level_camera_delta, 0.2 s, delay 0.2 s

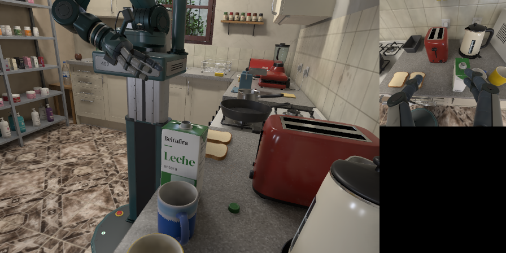R -87 78 556, 87 47 -17, -20 2 -98, 74, tips 0 -44 123, 10 45 124, -10 45 124. Camera 376, 2 37 93, 100 -6 0

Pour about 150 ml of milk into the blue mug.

R496570451499513501508t500495499i500503499m500503499
